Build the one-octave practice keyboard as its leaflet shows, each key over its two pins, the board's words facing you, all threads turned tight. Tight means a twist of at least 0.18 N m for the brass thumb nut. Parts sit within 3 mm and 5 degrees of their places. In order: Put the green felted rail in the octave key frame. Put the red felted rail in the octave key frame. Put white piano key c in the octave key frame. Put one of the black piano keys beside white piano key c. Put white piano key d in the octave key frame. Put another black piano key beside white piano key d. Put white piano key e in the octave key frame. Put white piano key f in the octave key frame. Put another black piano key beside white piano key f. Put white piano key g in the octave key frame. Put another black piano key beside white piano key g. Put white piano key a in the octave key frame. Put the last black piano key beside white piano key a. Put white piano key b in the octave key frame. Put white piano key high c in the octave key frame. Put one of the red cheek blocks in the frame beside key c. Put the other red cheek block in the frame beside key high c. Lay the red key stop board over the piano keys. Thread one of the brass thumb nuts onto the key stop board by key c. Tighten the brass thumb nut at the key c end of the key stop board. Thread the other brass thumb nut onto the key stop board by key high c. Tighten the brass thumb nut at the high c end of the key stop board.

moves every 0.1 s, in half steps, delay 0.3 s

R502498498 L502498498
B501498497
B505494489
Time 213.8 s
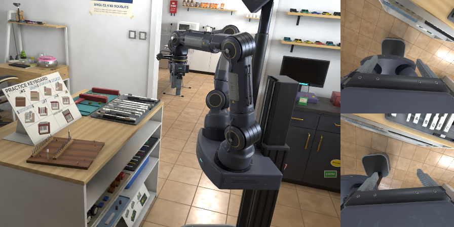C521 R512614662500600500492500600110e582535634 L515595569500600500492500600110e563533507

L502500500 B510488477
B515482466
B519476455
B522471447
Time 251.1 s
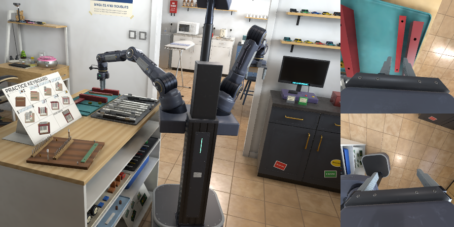C521 R657613745500600500600500506110e627535675 L387665779501600500516500599032e448586736

L500512498
hold
hold
hold
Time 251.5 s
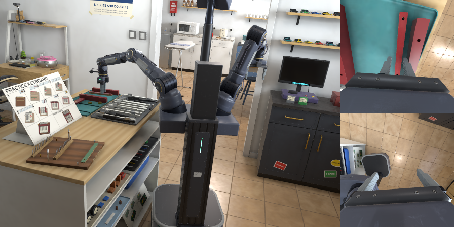C521 R657613745500600500600500506110e627535675 L387671779500600500517500599032e448588737

L502498498500500500468
hold
hold
hold
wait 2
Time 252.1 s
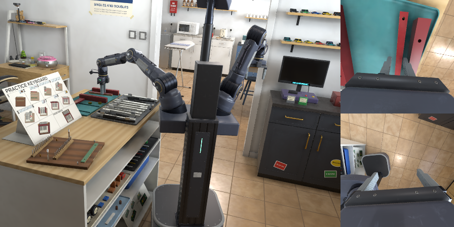C521 R657613745500600500600500506110e627535675 L387671779500600500517500599028e448588737

hold
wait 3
L502480500
L502462500
L501438496
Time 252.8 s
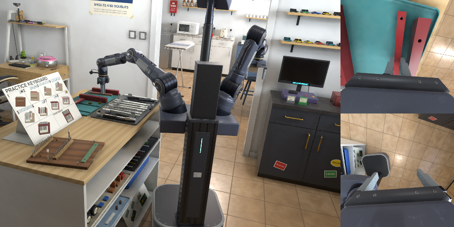C521 R657613745500600500600500506110e627535675 L387671779500600500517500599017e448588737

L505422489500498500500
L511422464500490500500
L517432433500482500500
R502500498 L524456408500476500500
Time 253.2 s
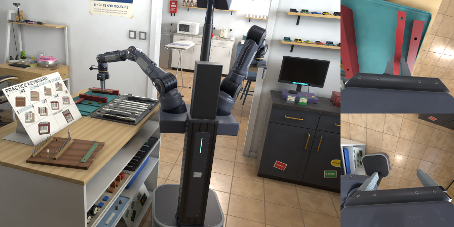C521 R657613745500600500600500506110e627535675 L387657778500600501516499599017e449582735

L529478391500472498500
L530492385498472498500e532430453
L530496383498470500500
L530498385500470500500
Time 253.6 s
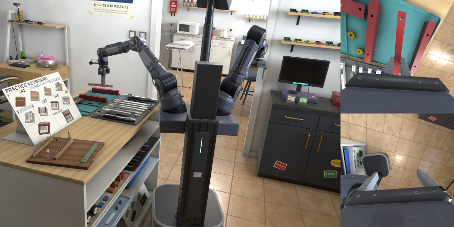C521 R657613745500600500600500506110e627535675 L392650761500600501500499600017e456563725

L528498385500470498500
L526498379498468498500
L522498382498468500500
L518498382500468500500
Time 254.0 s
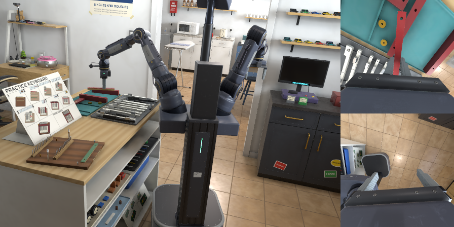C521 R657613745500600500600500506110e627535675 L398649736500600501477499597017e462551713

L514498381500468500500
L508500382498468500500
L506500380498468498500
L502498381500468498500
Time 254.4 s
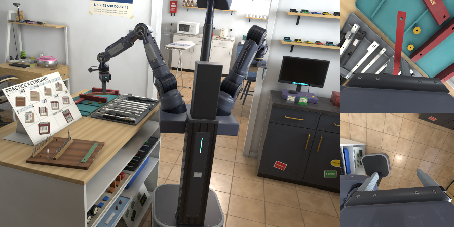C521 R657613745500600500600500506110e627535675 L402649710500600501454499589017e465544701

L497498379500466500500
L492500382500466500500
L487500381498466500500
L484498381498466500500
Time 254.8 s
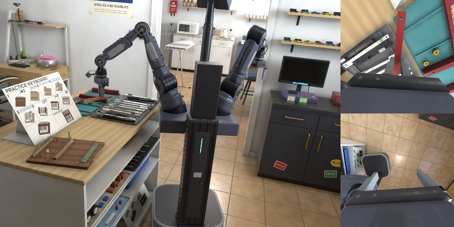C521 R657613745500600500600500506110e627535675 L403649684501600501434500575017e464543694

L482498381500464500500
L476500384500464500500
L474500384498466500500
L470500385498466500500
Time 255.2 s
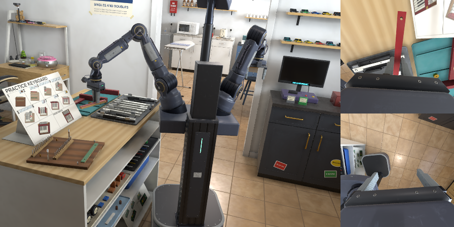C521 R657613745500600500600500506110e627535675 L400649659501600501416500555017e455548693

L466498388500466502500
L467500394500468502500
L471500405498470502500
L477498420498476500500
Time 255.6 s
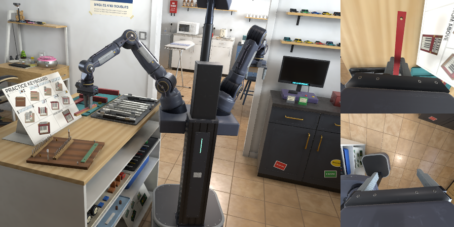C521 R657613745500600500600500506110e627535675 L393649634501600501405501531017e441559687

L481498438500482500500
L488500455500486502500
L492500469498490502500
L496498486
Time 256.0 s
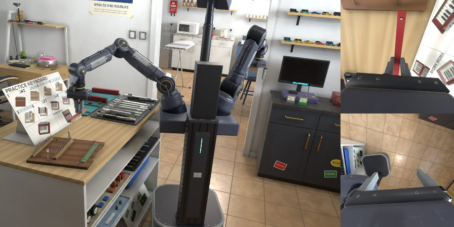C521 R657613744500600500600500506110e627535675 L388650615501600501401501512017e433570676

L499498496500498500500
L502498500
hold
hold
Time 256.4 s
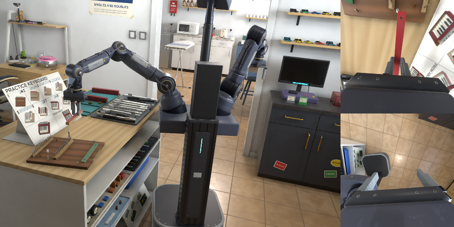C521 R657613744500600500600500506110e627535675 L387650612500600500400500508017e431572673

hold
L502498502
hold
L502498502
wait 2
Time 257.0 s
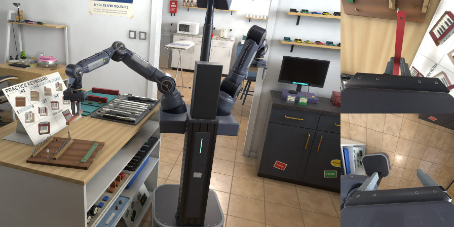C521 R657613744500600500600500506110e627535675 L387650612500600501400500509017e431572674

hold
B497501500
B488504500
L500500498 B475509500
B463513500
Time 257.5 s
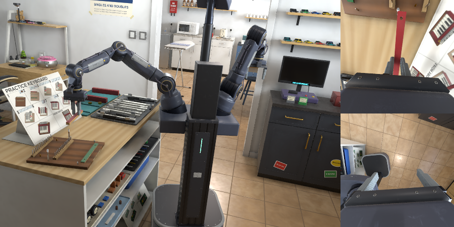C521 R657613744500600500600500506110e627535675 L387650612500600500400500509017e431572673

B454516499
B447518499
B443519500
B441520500
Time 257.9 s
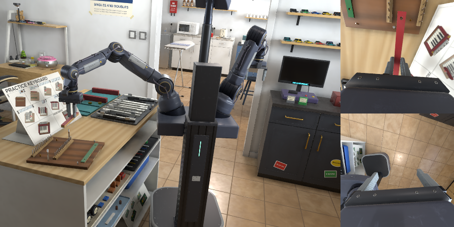C521 R652613726500600500600500506110e622535660 L381650594500600501400500509017e427572658

B446519499
B453516499
B461513500
B473509500
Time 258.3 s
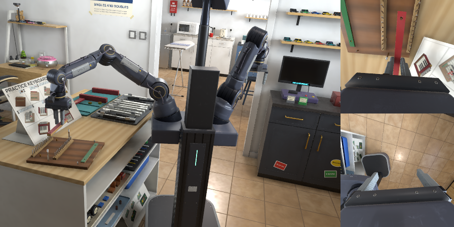C521 R645613703500600500600500506110e616535635 L375650572500600501400500509017e420572634

B486505500
hold
hold
hold
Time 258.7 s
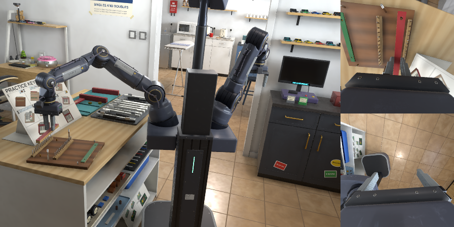C521 R642613690500600500600500506110e612535622 L372650560500600501400500509017e417572621

hold
hold
hold
L500500502
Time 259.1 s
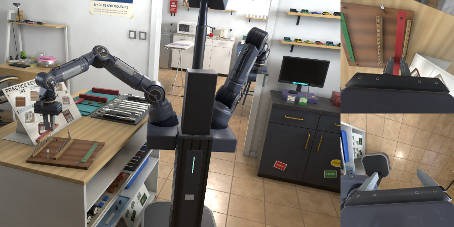C521 R642613691500600500600500506110e612535622 L372650560500600501400500509017e417572621

L498514502
L495530505500502500500
L497542505
L500544502
L502538500
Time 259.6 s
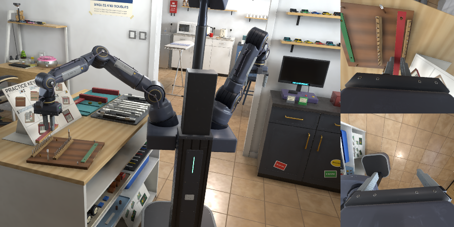C521 R642613691500600500600500506110e612535622 L371653561500600500400500509017e416574621

L502526500
L502520502
L500514502
L500506500
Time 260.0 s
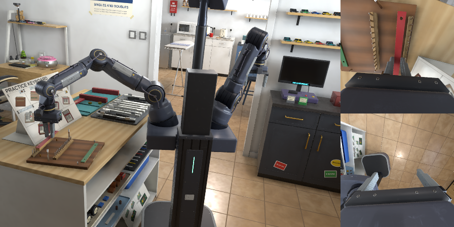C521 R642613691500600500600500506110e612535622 L371661561500600501400500510017e414577621

hold
hold
hold
hold
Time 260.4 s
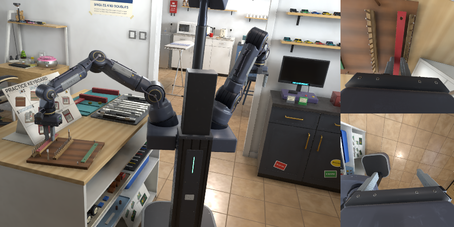C521 R642613691500600500600500506110e612535622 L371664561500600501400500510017e413578621

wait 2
L502500500
L506504501
L506506501
L502508502
L502510500
L502510498
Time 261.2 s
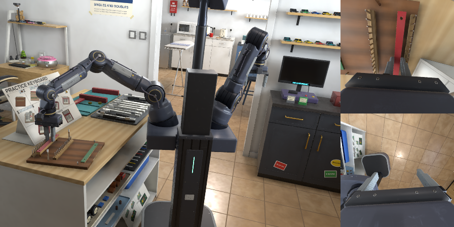C521 R642613691500600500600500506110e612535622 L371665561500600501400500510017e413578621

L502510498
L500510500
L502510502
L502508502
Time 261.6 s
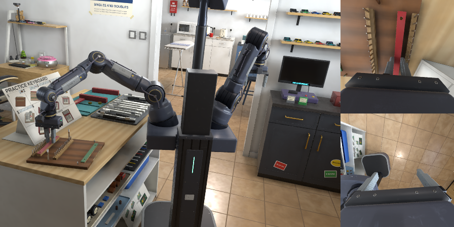C521 R642613691500600500600500506110e612535622 L371667561500600501400500510017e413579620

hold
hold
hold
hold
